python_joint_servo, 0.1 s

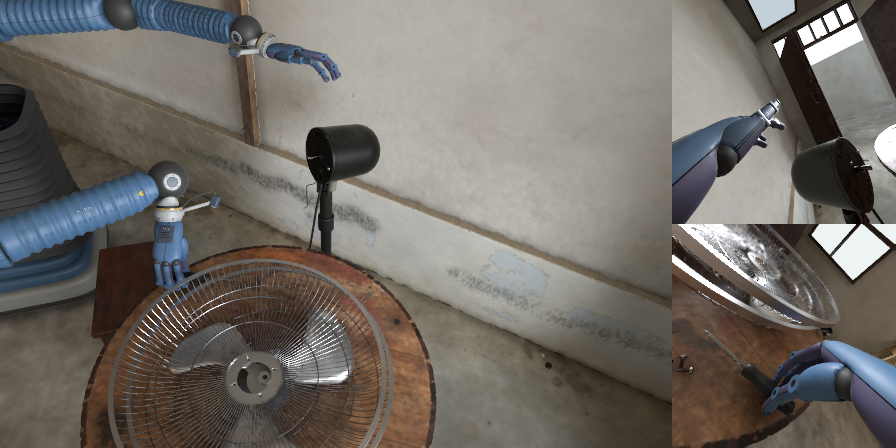R joints 106 81 -88 100 58 -110 123, 657 -738 702, 3 -1 -100, -33 -95 0, 22, tips 14 23 144, 24 60 142, 5 61 142, -11 60 137. L joints 113 -8 -83 42 88 -20 22, 1034 -393 939, 25 -64 -72, -71 39 -59, 0, tips 62 -120 84, 33 -128 136, -18 -139 134, -20 -125 135. Torso joints 113. Camera 765 -1476 1616, 23 65 -73, 96 -29 5
right.servo_j([1.852, 1.405, -1.533, 1.742, 1.005, -1.923, 2.155])
right.gripper.move(0.022)
right.move_thumb(0.014, 0.023, 0.144)
right.move_index(0.024, 0.060, 0.142)
right.move_middle(0.005, 0.061, 0.142)
right.move_ring(-0.011, 0.060, 0.137)
left.servo_j([1.977, -0.137, -1.454, 0.740, 1.529, -0.346, 0.392])
left.gripper.move(0.000)
left.move_thumb(0.062, -0.120, 0.084)
left.move_index(0.033, -0.128, 0.136)
left.move_middle(-0.018, -0.139, 0.134)
left.move_ring(-0.020, -0.125, 0.135)
torso.move(0.113)

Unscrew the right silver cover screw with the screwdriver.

right.servo_j([1.873, 1.381, -1.498, 1.783, 1.035, -2.004, 2.173])
right.gripper.move(0.008)
right.move_thumb(0.017, 0.054, 0.142)
right.move_index(0.021, 0.043, 0.135)
right.move_middle(0.005, 0.052, 0.138)
right.move_ring(-0.010, 0.057, 0.136)
left.move_thumb(0.062, -0.121, 0.084)
left.move_index(0.033, -0.127, 0.137)
left.move_middle(-0.020, -0.136, 0.135)
left.move_ring(-0.018, -0.126, 0.135)
